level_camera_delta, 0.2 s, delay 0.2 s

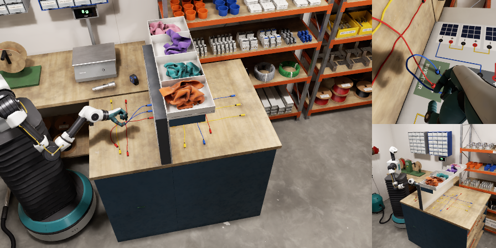R -401 1552 1456, 77 60 -21, 24 3 97, 7, tips 18 31 106, 18 63 108, 6 43 74, -10 40 65, -22 39 59. Base. Camera 1691, -2 73 68, 100 3 0

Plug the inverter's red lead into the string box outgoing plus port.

R431573439509547506500t500500500i500499500m499500501r500500500l500500500
